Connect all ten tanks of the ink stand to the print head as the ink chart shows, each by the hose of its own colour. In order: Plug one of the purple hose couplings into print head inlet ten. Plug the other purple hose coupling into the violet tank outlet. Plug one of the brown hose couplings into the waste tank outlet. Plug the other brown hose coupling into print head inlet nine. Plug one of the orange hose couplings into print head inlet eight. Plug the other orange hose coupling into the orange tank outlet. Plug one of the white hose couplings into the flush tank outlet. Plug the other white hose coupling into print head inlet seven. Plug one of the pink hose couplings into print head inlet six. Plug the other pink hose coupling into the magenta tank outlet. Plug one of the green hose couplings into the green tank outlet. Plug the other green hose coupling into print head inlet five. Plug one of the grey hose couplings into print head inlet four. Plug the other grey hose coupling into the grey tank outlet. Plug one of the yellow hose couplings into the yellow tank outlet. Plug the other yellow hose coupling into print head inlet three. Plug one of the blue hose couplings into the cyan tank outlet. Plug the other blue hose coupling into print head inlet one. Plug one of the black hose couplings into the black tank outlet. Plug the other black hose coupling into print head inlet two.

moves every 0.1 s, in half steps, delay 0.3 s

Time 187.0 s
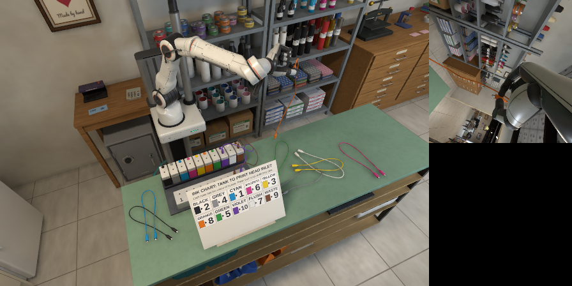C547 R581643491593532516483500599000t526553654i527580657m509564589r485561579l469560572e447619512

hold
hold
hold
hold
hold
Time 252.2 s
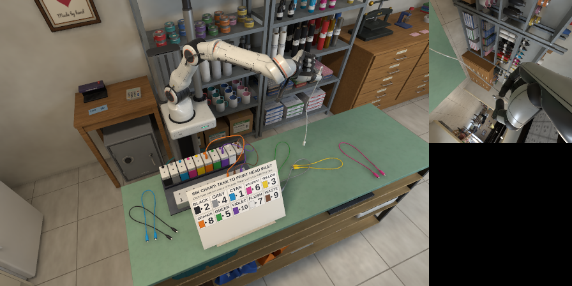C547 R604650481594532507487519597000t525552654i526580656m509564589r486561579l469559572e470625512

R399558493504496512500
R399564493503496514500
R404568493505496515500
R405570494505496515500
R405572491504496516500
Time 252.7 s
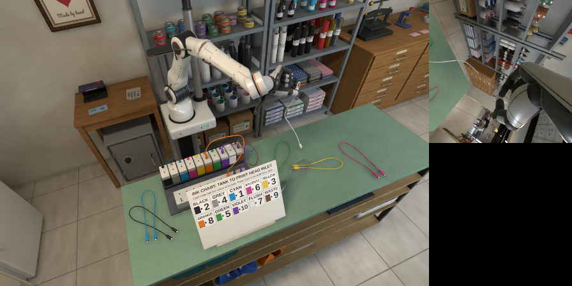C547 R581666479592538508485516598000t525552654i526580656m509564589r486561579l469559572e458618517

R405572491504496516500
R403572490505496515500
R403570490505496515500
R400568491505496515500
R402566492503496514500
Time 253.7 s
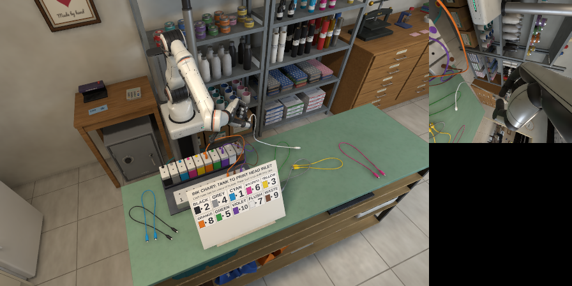C547 R528704474582555516478504598000t525552654i526580656m509564589r486561579l469559572e446616516

R460560497502498508500
R480552497
R491542499
R497524501
hold
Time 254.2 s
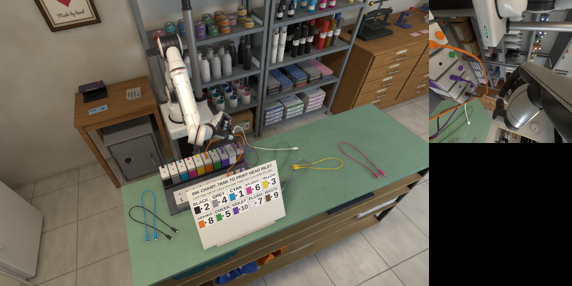C547 R510721473578559518477500597000t525552654i526580656m509564589r486561579l469559572e443618509

R497498501499500502500
hold
R499498502499500502500
hold
hold
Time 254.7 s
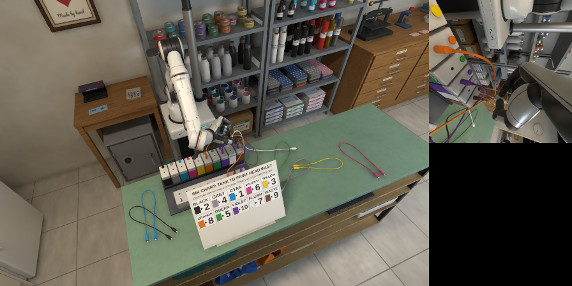C547 R509727473577561519476500597000t525552654i526580656m509564589r486561579l469559572e444619506

R497514501502500497500
R499530502503500495500
R500542500502500492500
R502548501503502490500
R499550502502502492500t503523488i505478487
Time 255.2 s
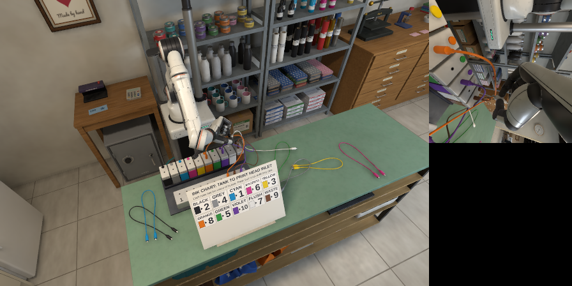C547 R509728473577561519476500597000t525552654i526580656m509564589r486561579l469559572e445620505

R499546502501502494500
R498536503500500496500
R496526502501500498500t503524487i505477486
R497516501
R499512502
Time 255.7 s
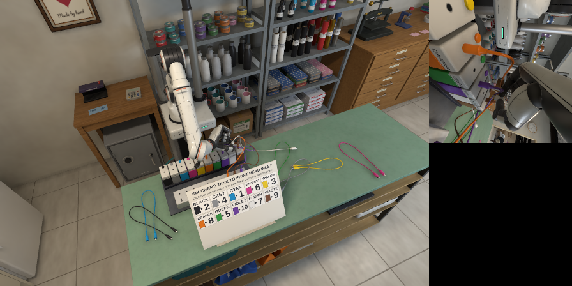C547 R510741473581554520477498597000t525552654i526579656m509564589r486561579l469559572e447626495

R499508502
R499506502
R496502500
R491502499
R489502498
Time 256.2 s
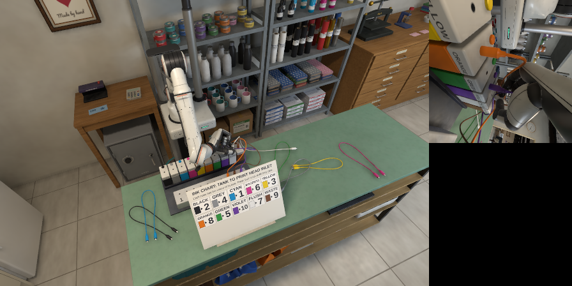C547 R509746473582554521477498597000t524552655i526579657m509564589r486561579l469559572e448629492

R488502497
R483500497
R479502496
R483504497t504525486i505476485
R492504498
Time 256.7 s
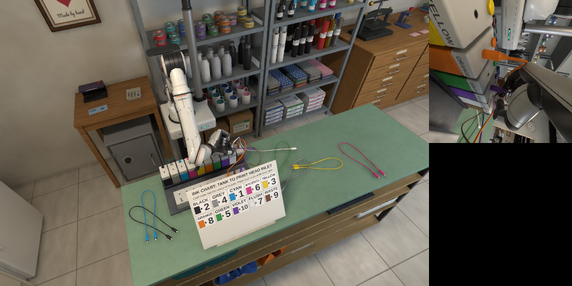C547 R508746472582554520477498597000t524553655i526579657m509564589r486561579l469559572e447629492

hold
hold
hold
hold
hold
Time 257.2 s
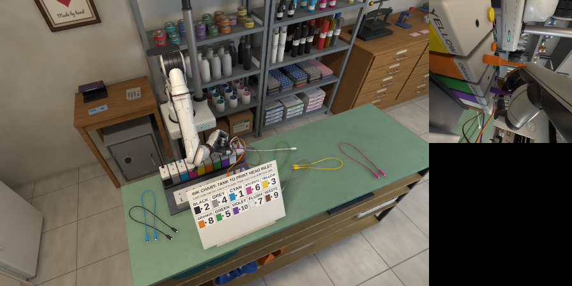C547 R507746472582554520477498597000t522553655i526580658m509564589r486561579l469559572e446629491

hold
R495508497t506525486i505474483
R497510498
R497512498
R497512498
R497514498
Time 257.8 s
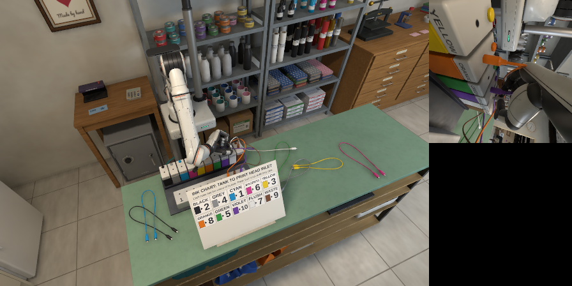C547 R507746472582554520477498597000t522554655i526580658m509564589r486561579l469559572e446629491

R497514498
R497516498
R497518498
hold
hold
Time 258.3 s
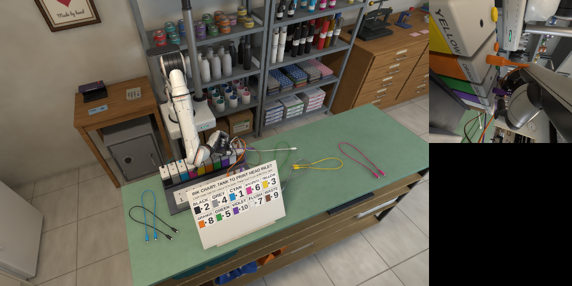C547 R507748472582554520478498597000t521554655i526581658m509564589r486561579l469559572e447629490

R498504499t506524486i505474483
R498498499t505516491i503483488m500498504r500499502l501499502
R497494498t503500497i500500495m500499508r500498505l501498505
R493490496t503487501i499512498m500497511r500497511l502496509
R486480496t501485500i498514499m500499514r500498507l501497509
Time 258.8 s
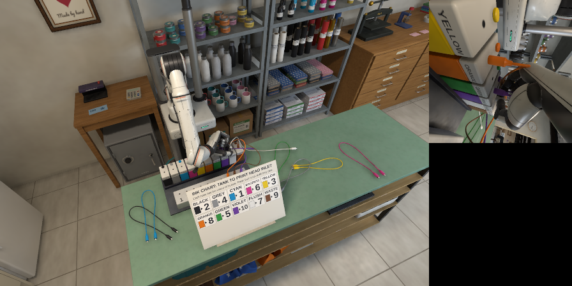C547 R507748472581554520478498597000t521554655i526580658m509565588r486561579l469559572e447630490

R480470498t500486501i498513501m500499512
R482458499t499495500i499505501m500501510r500500503
R483444497i500501500m500500503l500500502
R485424498t500501500i500499500m500500499r500500503
R487408499r500500503
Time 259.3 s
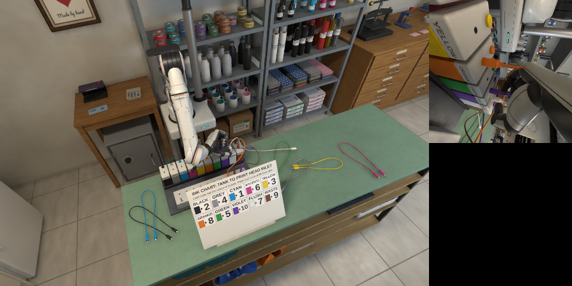C547 R504745471582554520477498597017t524540655i524594656m509562604r486558589l470555583e445628492

R490398501i500499500
R493396500
R497410501
R499434502
R499466502
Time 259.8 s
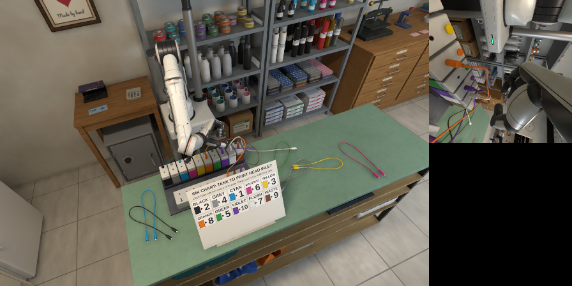C547 R501724470582554520478498597017t524539655i524594657m509562606r486557593l469555584e441620504

R500488500
hold
hold
hold
hold
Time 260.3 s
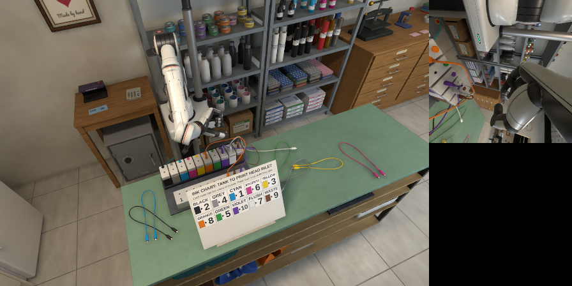C547 R500709470582554520477498597017t524539655i524594657m509562606r486557594l469555584e439616512

R499500502
hold
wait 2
R522498506497496501500
R547498512493490500500
R561498516481478505500
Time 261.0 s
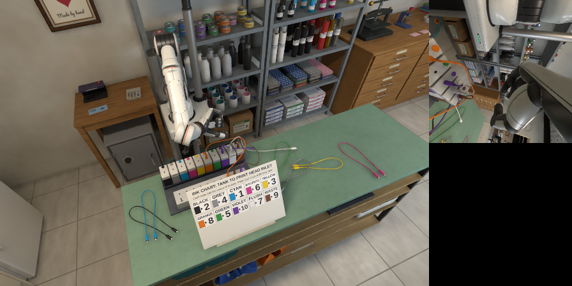C547 R501709470582554521477498597017t524539655i524594657m509562606r486557594l469555584e439617511

R562496514470466507500
R560494513464462509500
R556496513463462508500
R556494513462462505500
R554494514462462505500
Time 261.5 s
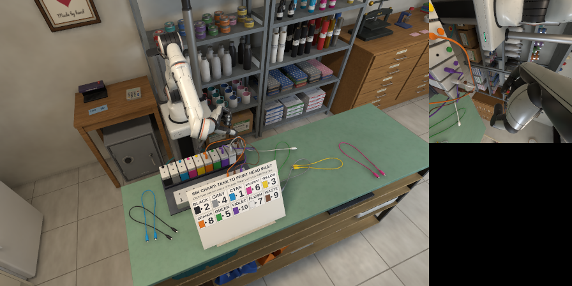C547 R512709473576559526461509592017t524539655i524594657m509562606r486557594l469555585e444617513

R554494514462462505500
R552496515462464505500
R552496515460464504500
R552494518460462501500
R551494517460464501500
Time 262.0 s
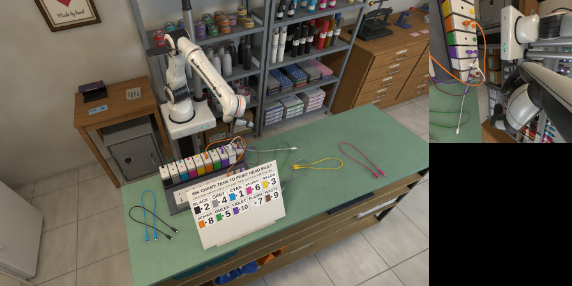C547 R527710476562573528430534563017t524539655i524594657m509562606r486557594l469555585e452616519

R549496516461464502500
R551496517462462500500
R551498517461462499500
R551498517462464498500
R551498517463462496500
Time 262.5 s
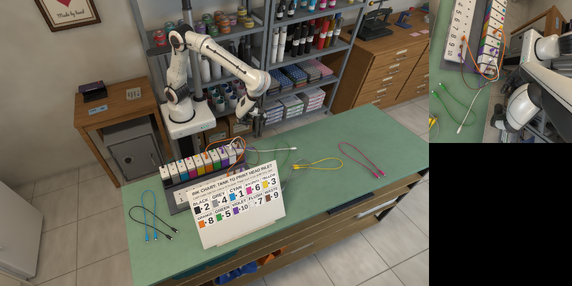C547 R541710480550584519414547519017t524539655i524594657m509562606r486557594l469555585e456615526

R552498518463460496500
R551498517463462496500
R552500518463462496500
R552500518464460494500
R555504517464460494500
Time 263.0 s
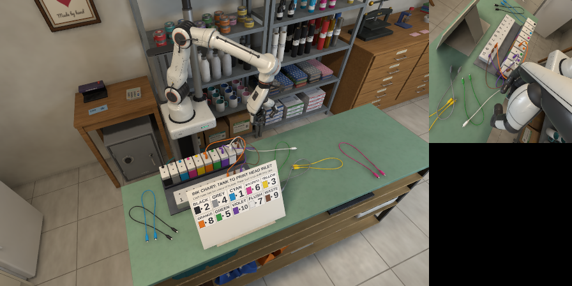C547 R556710484547588507417546469017t524539655i524594657m509562606r486557594l469555585e458615533

R556510515465458495500
R558520516467456496500
R556530515469456497500
R550548514471454501500
R541566509475454503500
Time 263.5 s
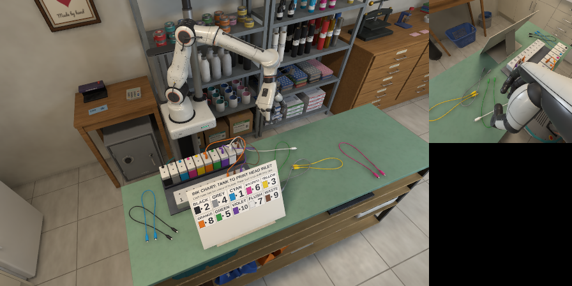C547 R572711488549587496439531427017t524539655i524594657m509562606r486557594l469555584e460615538

R526586504477452507500
R512602500479452511500
R504614498486456512500
R504622498492460514500
R505614496497472510500
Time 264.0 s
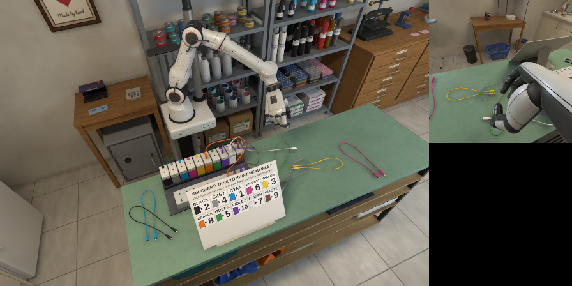C547 R586726491548587496478508403017t524539655i524594657m509562606r486557594l470555584e468618539

R508602495499486506500
R507580497
R504560498500500500500
R499532497
hold
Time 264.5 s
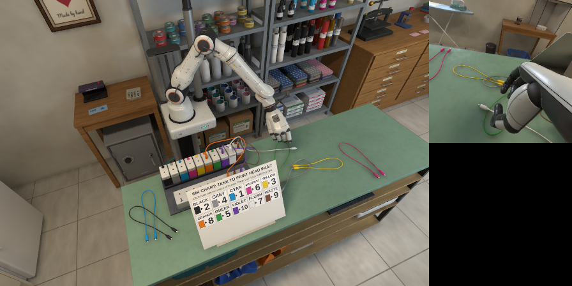C547 R588756492539592504509500400017t524539655i524594657m509562606r486557594l469555585e482626535

hold
hold
hold
hold
hold
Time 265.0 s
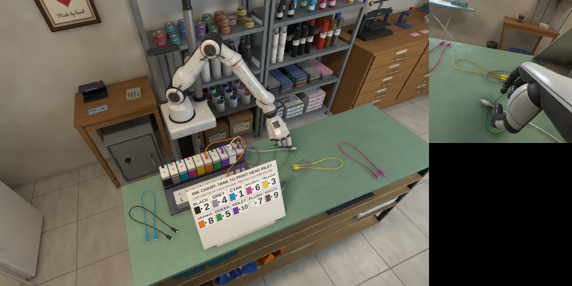C547 R589764491539592504509500400017t524539655i524594657m509562606r486557594l469555584e488630534

R497498498
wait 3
R515514502500502500500
R533532504500506500500t501504498i501495498m500500498r500500499l501500499
R541544506498508499500t500502500i500498500m499500500r499500500l501500500
R537542504498506499500t500503499i500497499m500500499
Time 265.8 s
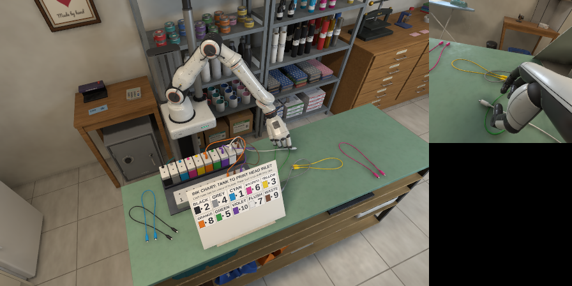C547 R589764491539592504509500400017t524539655i524594657m509562606r486557594l469555584e488630534

R524540503498504499500t500509497i501492497m500500497r500500497l500501497
R513536501t500499500i500499500m500500501r500499500l500500501
R503524502t501504499i501494499m500500499r500500498l500500499
R499514502t500496502i499504502m500500503r500500502l500500502
hold
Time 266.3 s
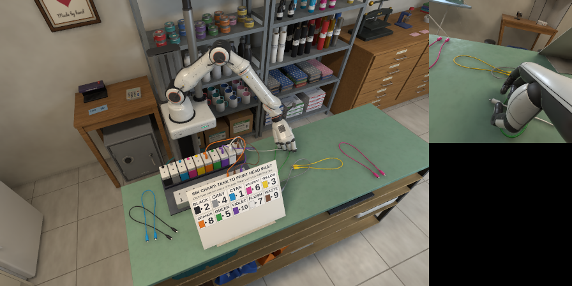C547 R598775492538592501504500400011t524544653i525590655m509562604r486557593l470555584e499641534

hold
hold
hold
hold
R498500499t500505500i500498500
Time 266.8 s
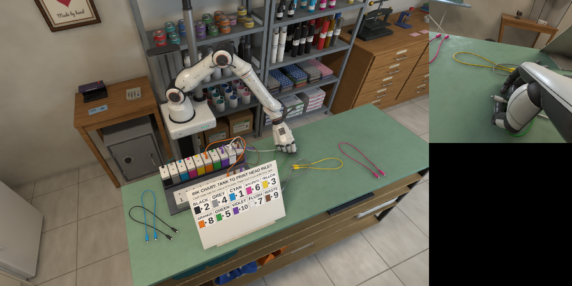C547 R599779492539592501504499400012t524543654i525591656m509561606r486557594l469556585e501644534

R498502499t500507500i501496500
R497502501i501495500
R499500502t500503500i500495500
R499500502i500495500
Rt500501500i500495500
Rt500502500i501495500
Rt500503500i501495500
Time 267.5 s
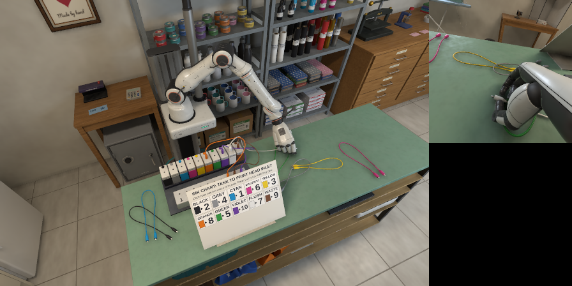C547 R599780492539592501504499400003t524550654i525586656m509561606r486557594l469556585e501644534

Rt500499500i500499500
Rt501507496i501492495m500501498r500500498l501500498
Rt502516491i503484490m500499495r500500496l501501496
Rt503523488i504479487r500500496
Rm500500495r500500496l501501496
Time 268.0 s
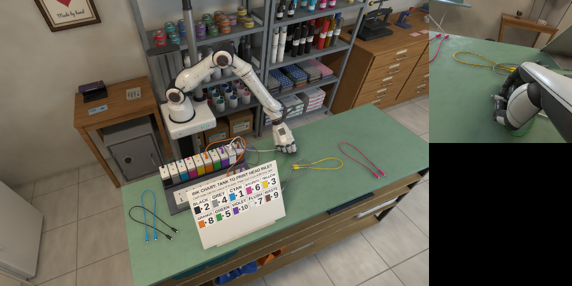C547 R599780492539592501504499400000t524551655i526581657m509561606r486557594l469556585e501644534

Rt503523489i504480489m500500495r500500496l501501497
Ri503479488r500500496l501501497
Rt503522488m500500496r500501496l500501497
Rm500500496r500501496l500501497
hold
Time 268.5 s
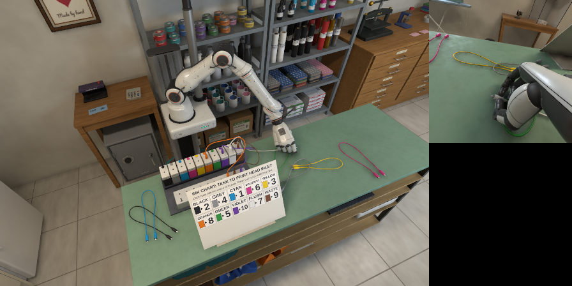C547 R599780492539592501504499400000t525553654i527580656m509561598r486557588l470557579e501644534

Rm500501496r500501496l500501497
hold
hold
R497480501m500502498r499502498l500500498
R497462501
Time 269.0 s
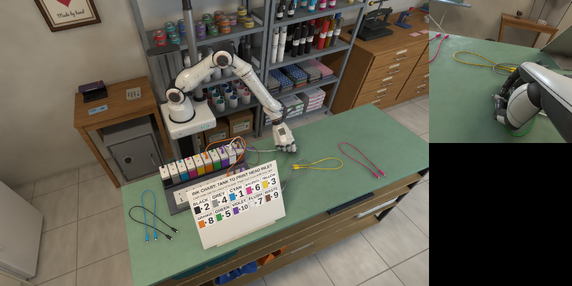C547 R599780492539592501504499400000t525553654i526579656m509561593r486558583l469559575e501644534

R497440501
R497426501
R499404502
R497388501501502498500
R497378501503506495500
